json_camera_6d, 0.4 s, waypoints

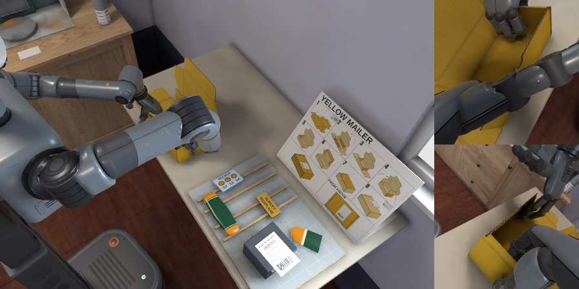R -99 17 1394, 10 66 75, -70 -49 52, 3, tips 18 28 125, 24 48 115, 6 47 112, -12 42 106. L -280 -88 1453, -41 58 70, -90 -13 -42, 91, tips 124 -1 32, 29 -109 122, 6 -107 125, -18 -107 121. Base. Camera 2019, 0 -59 -81
{"right": {"position": [-0.099, 0.017, 1.394], "rotation": [-0.705, 0.576, -0.414, -0.702, -0.487, 0.519], "gripper": 0.003, "thumb": [0.018, 0.028, 0.125], "index": [0.024, 0.048, 0.115], "middle": [0.006, 0.047, 0.112], "ring": [-0.012, 0.042, 0.106]}, "left": {"position": [-0.280, -0.088, 1.453], "rotation": [0.152, 0.802, -0.578, -0.900, -0.129, -0.416], "gripper": 0.091, "thumb": [0.124, -0.001, 0.032], "index": [0.029, -0.109, 0.122], "middle": [0.006, -0.107, 0.125], "ring": [-0.018, -0.107, 0.121]}, "base": [0.000, 0.000, 0.000]}

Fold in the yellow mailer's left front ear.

{"right": {"position": [-0.098, 0.026, 1.403], "rotation": [-0.707, 0.571, -0.417, -0.701, -0.492, 0.515], "gripper": 0.001, "thumb": [0.021, 0.062, 0.112], "index": [0.023, 0.040, 0.111], "middle": [0.006, 0.040, 0.107], "ring": [-0.012, 0.037, 0.103]}, "left": {"position": [-0.275, -0.115, 1.477], "rotation": [0.178, 0.796, -0.579, -0.907, -0.097, -0.411], "gripper": 0.090, "thumb": [0.123, 0.000, 0.032], "index": [0.029, -0.105, 0.124], "middle": [0.006, -0.107, 0.125], "ring": [-0.018, -0.107, 0.121]}, "base": [0.000, 0.000, 0.000]}
